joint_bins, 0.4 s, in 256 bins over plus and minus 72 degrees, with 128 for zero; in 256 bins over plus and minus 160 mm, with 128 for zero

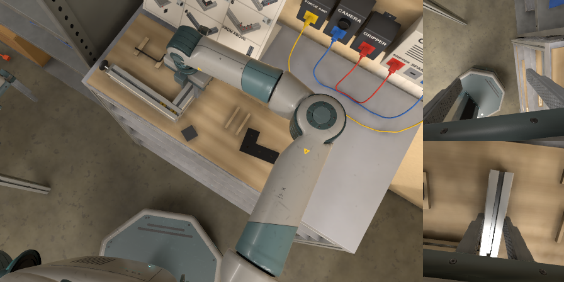R joints 93 23 -96 93 -87 85 -84, 629 -72 887, 0 0 -100, -45 -89 0, 38. L joints 90 64 -62 131 -71 111 -45, 422 332 1040, 0 0 -100, 91 -42 0, 128. Torso joints 639. Base. Camera 240 -182 1867, 24 2 -97, 15 -99 1

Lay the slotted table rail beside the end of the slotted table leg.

128 128 128 128 128 128 128 107 128 128 128 128 128 128 128 255 128 128 128 128
